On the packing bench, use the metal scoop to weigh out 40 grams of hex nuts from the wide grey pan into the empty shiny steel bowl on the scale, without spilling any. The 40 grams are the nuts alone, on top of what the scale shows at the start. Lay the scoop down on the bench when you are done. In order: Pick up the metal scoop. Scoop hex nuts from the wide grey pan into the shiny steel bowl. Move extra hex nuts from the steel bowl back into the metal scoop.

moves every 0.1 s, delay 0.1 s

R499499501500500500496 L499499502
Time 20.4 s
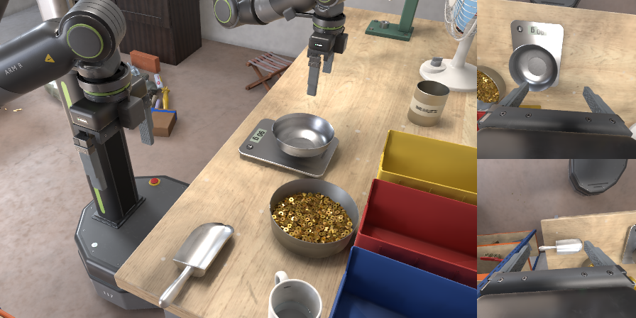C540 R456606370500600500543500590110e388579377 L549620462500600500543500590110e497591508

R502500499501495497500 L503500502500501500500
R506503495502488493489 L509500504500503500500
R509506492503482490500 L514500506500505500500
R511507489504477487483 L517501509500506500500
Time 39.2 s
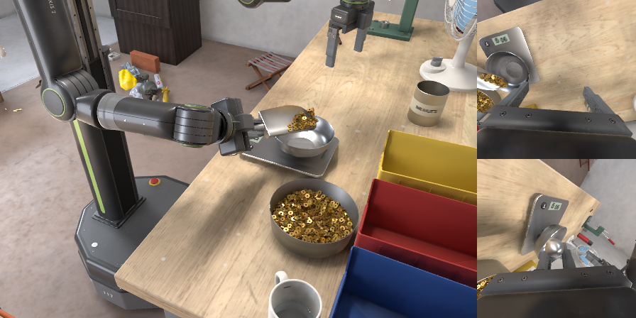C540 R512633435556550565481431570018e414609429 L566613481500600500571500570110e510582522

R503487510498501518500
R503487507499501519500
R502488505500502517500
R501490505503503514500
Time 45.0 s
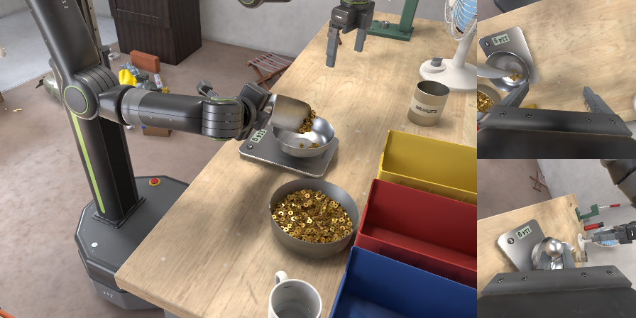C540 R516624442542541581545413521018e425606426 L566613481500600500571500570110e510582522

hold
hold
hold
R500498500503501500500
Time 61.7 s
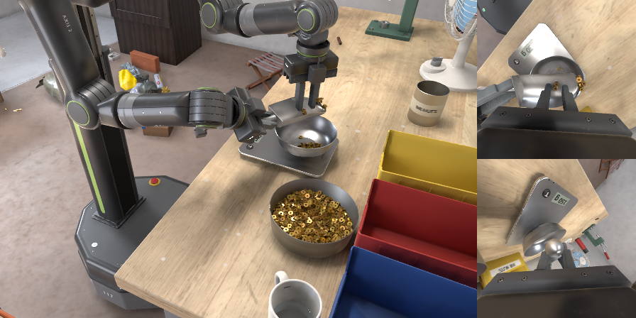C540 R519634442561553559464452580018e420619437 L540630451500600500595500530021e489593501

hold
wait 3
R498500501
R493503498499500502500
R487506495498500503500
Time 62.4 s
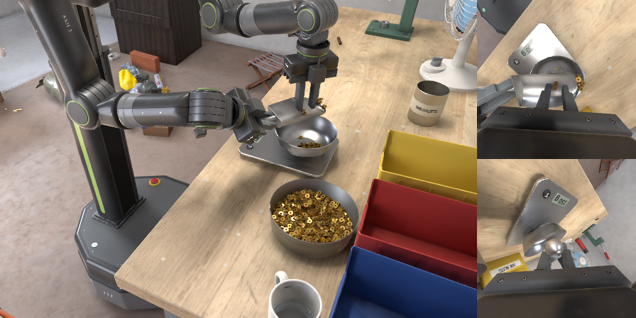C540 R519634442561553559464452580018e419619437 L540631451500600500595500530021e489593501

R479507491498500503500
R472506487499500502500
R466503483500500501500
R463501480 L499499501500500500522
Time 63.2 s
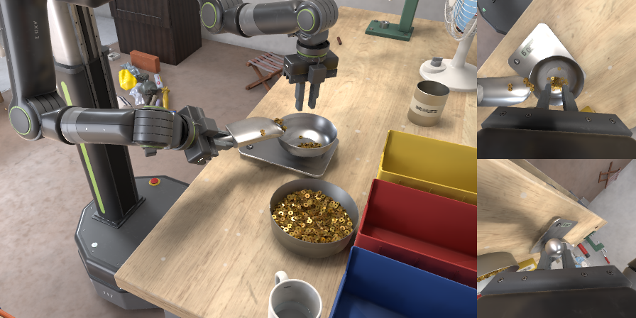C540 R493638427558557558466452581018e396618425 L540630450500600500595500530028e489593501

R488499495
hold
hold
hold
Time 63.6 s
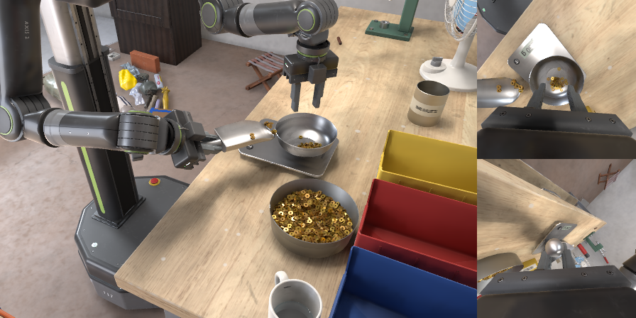C540 R488638424558557558466452581018e389616421 L540630450500600500595500530043e490593501

hold
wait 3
L498499502
hold
hold
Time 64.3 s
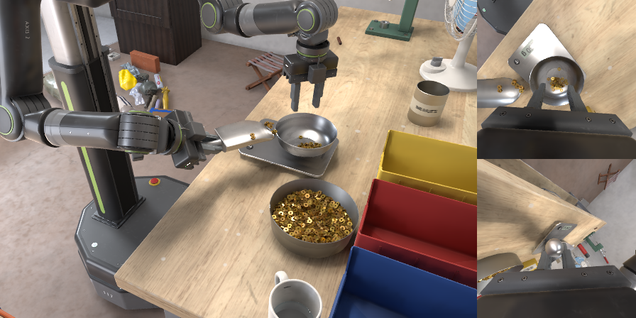C540 R489638424558557558466452581018e389616421 L540630451500600500595500530043e489593501

hold
L500510502499500500497
L500522502499500500496
L500531503
L500535504
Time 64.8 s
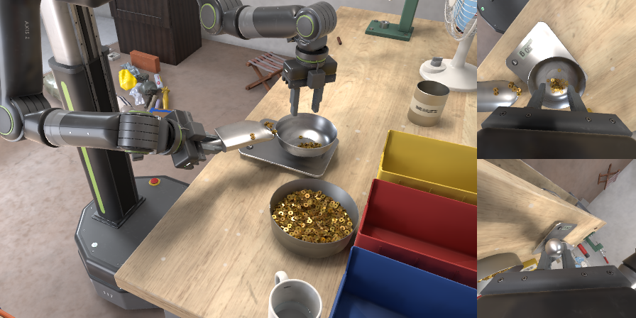C540 R488638424558557558466452581018e389616421 L540635451500600500595500530043e489594502

L499535503
L499531502499500500497
L499523502
L499515502500500500497
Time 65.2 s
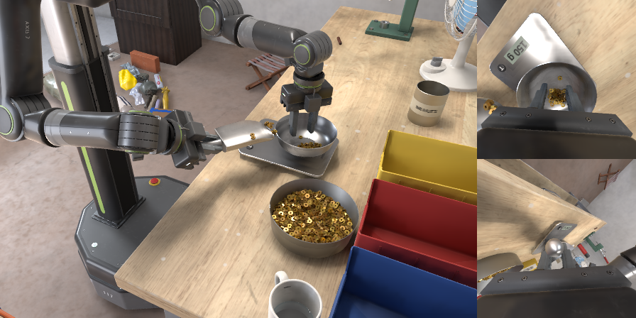C540 R489638424558557558466452581018e389616421 L540651451500600500595500530036e488596504

L500508500
L501504498499500500497
L501502496
L501500494
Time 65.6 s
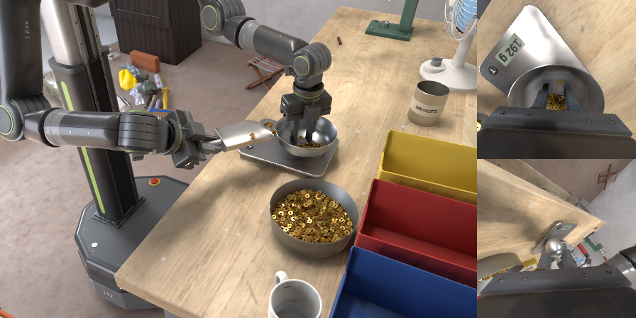C540 R489638424558557558466452581018e389616421 L540656451499600500595501530030e490595504

L501500494
L501500494
L501500495500500500500
L501500496
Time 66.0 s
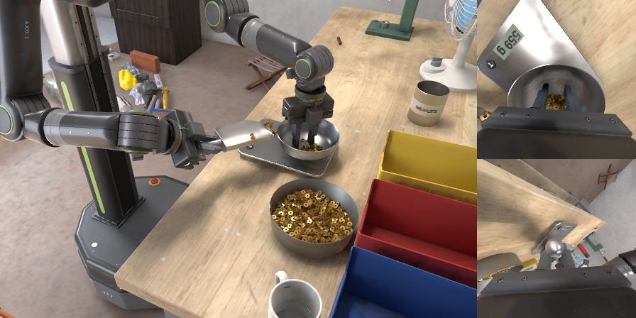C540 R488638424558557558466452581018e389616421 L541656447500600499595500530030e492592502

hold
hold
L499500502500500500497
hold
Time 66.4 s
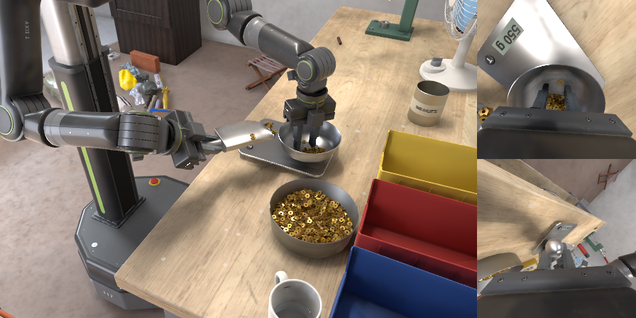C540 R489638424558557558466452581018e390616421 L541656446500600500595500530030e494590501

hold
L499500502499501500496
hold
L499500502500500500497
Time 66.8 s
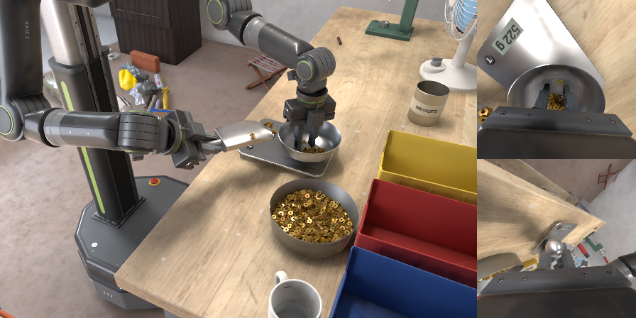C540 R489638424558557558466452581018e389616421 L542656446500600500596500529026e493590501

hold
L499500502500500500497
hold
L499500502500500500497
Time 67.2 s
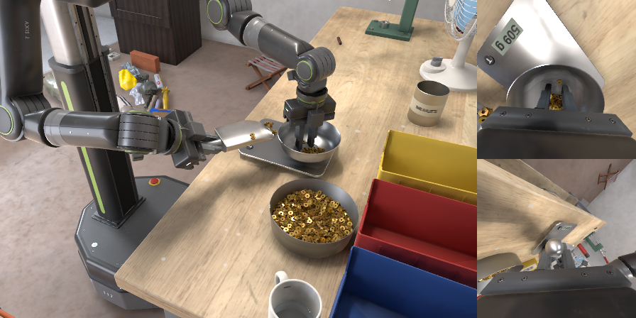C540 R489638424558557558466452581018e389616421 L542656446500600500596500530020e493590501

hold
L499500502500500500497
hold
L499500502499500500497
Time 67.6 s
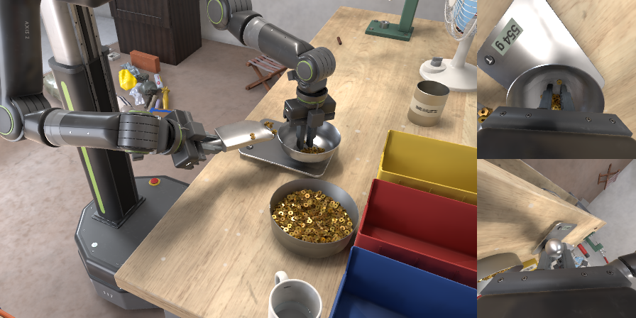C540 R489638424558557558466452581018e389616421 L542656446500600500596500530014e494590501

hold
L499500502500500500497
hold
L498500502500500500497
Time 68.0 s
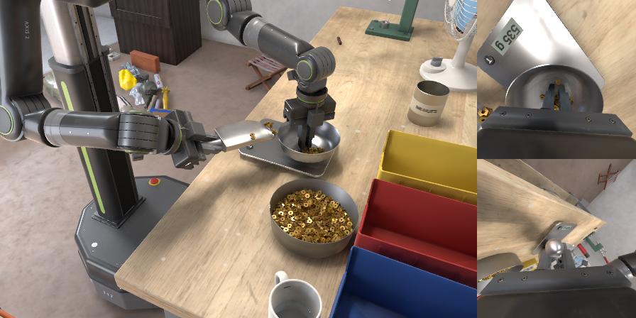C540 R488638424558557558466452581018e389616421 L542656446500600499596500530007e493590501

hold
hold
hold
hold
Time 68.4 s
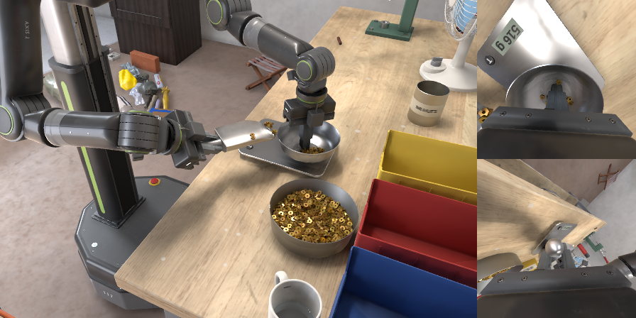C540 R489638424558557558466452581018e389616421 L541656446500600500596500530000e493590501

hold
L499498502
L499495502
L499489501
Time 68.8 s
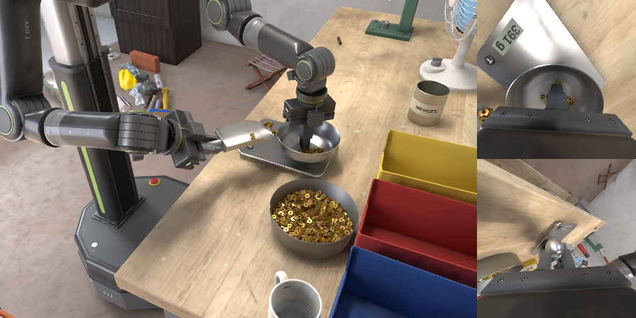C540 R489638424558557558466452581018e389616421 L541656446500600500596500530000e493590501

L499485501
L499479501
L499473502
L499471502
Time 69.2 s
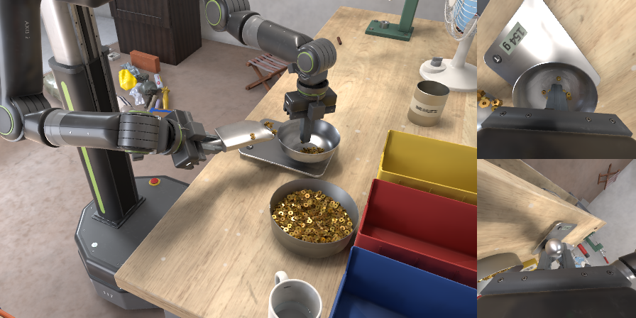C540 R489638424558557558466452581018e389616421 L541650446500600500596500530000e492591501

L500472502
L500473501
L499474501
L499478502
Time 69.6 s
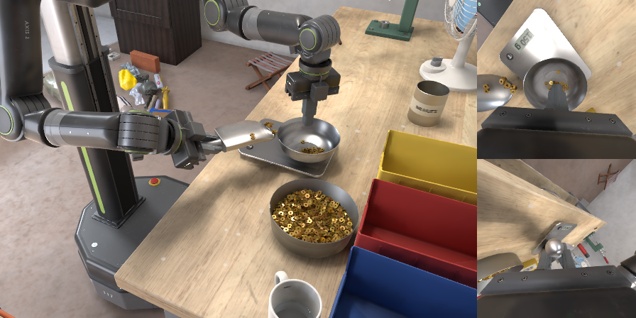C540 R489638424558557558466452581018e389616421 L541637446500600499596500530000e492591500

L500483502
L500491502
hold
L499499501
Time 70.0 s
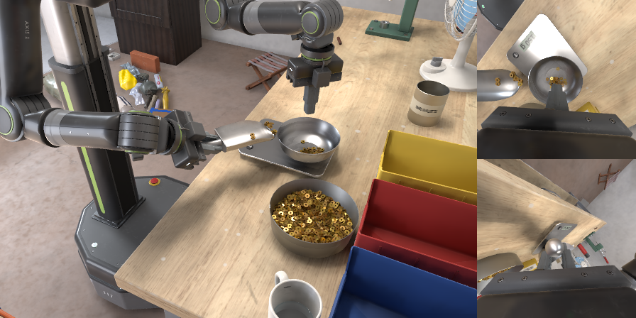C540 R489638424558557558466452581018e389616421 L541630446500600499596500530000e492589500

hold
L499501501500500500509
L498510502
L498521503500500500519
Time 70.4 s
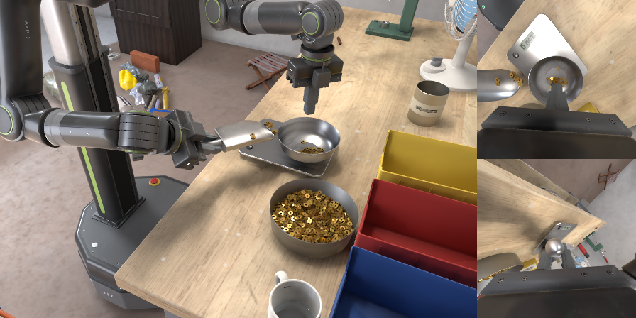C540 R489638424558557558466452581018e389616421 L541631446500600500596500530000e492589499

L498531503
L498535502500500500520
L498535502
L499531502
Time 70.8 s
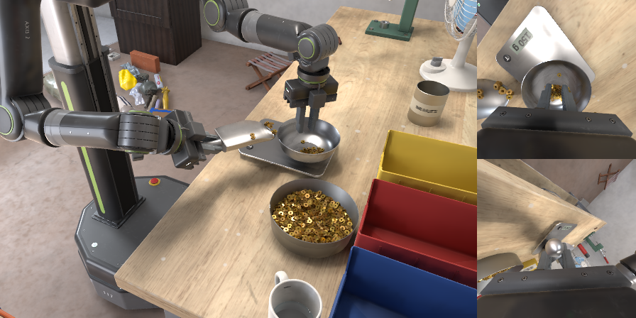C540 R489638424558557558466452581018e389616421 L541645446500600500596500529020e491591501

L499523502
L499514502
L499508501
L499504501
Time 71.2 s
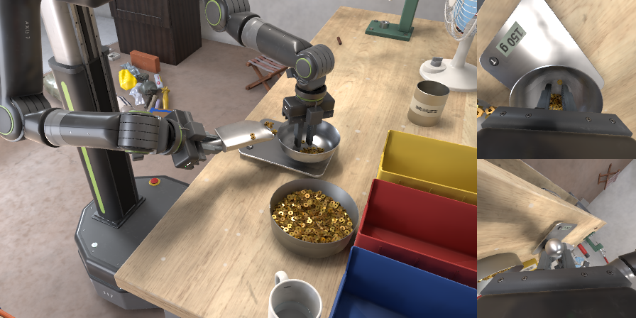C540 R489638424558557558466452581018e389616421 L541655446500600500596500530020e492591501

L499501501
L499500502
L498500505
L496499508
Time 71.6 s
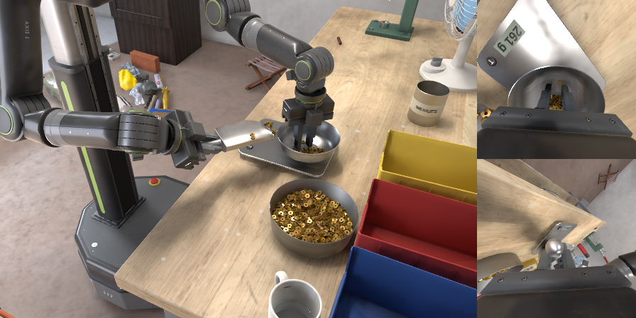C540 R488638424558557558466452581018e389616421 L541656446500600500596500530020e493591501

L495499510
L495500510
L496500509
L496500508
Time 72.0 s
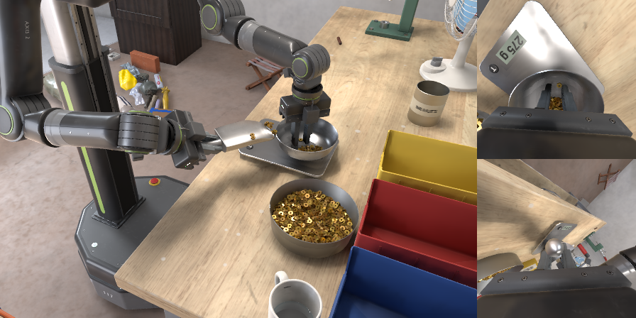C540 R489638424558557558466452581018e389616421 L539656450500600500596500530020e489595503

L497500506
hold
hold
hold
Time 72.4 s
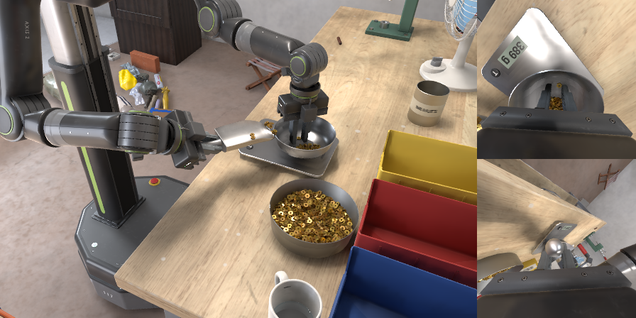C540 R488638424558557558466452581018e389616421 L538656451500600500596500529020e487597505

hold
L500498502
L500497501500500500505
L500498499
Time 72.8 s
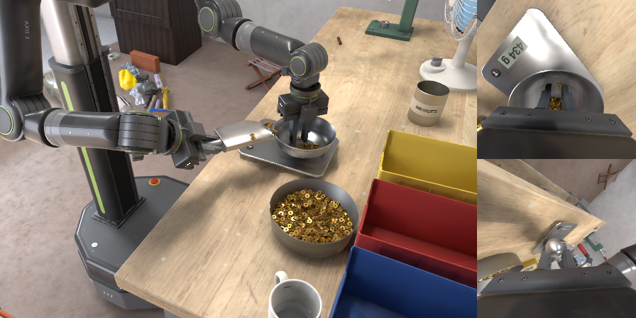C540 R489638424558557558466452581018e389616421 L538656451500600500596500529020e488597505

L500499498500500500510
L500499497
L500499497
hold
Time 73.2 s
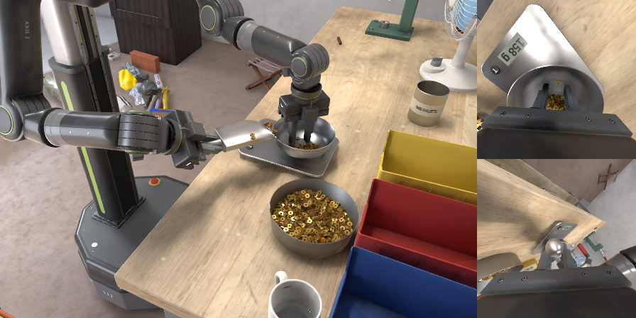C540 R489638424558557558466452581018e389616421 L539656450500600500596500530030e489595504

hold
hold
L500499500
L501499498
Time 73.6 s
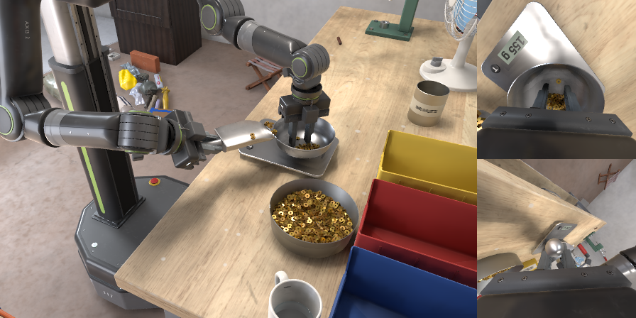C540 R489638424558557558466452581018e389616421 L539656449500600500596500530030e489595503

L501499496
L501500495
L501499495
L501498496
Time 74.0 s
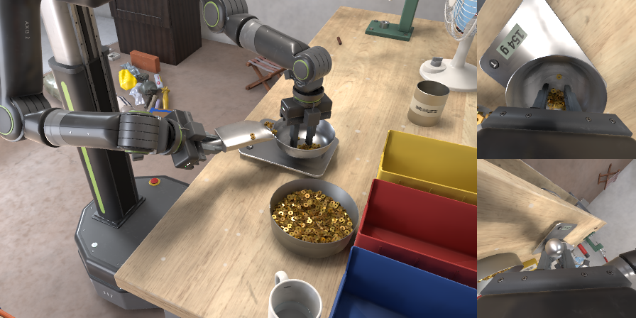C540 R489638424558557558466452581018e389616421 L540656447500600500596500530030e491592502

L501499496
L501499497
hold
hold
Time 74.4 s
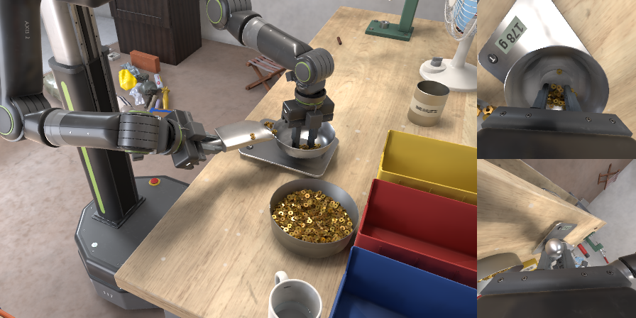C540 R489638424558557558466452581018e389616421 L540656445500600500596500529030e493589500

L499498502499500500497
L499498502499500500496
hold
hold
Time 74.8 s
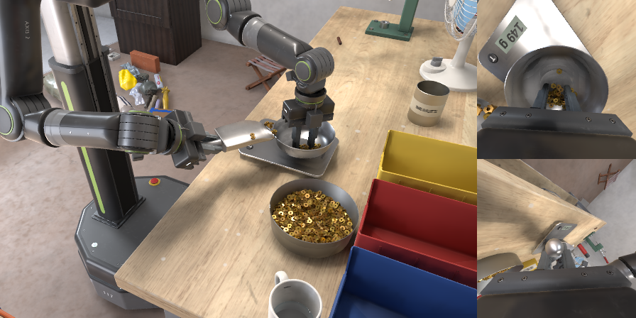C540 R489638424558557558466452581018e389616421 L540656445500600499596500530030e493590500

hold
L499499501500500500497
hold
L499499502500500500497
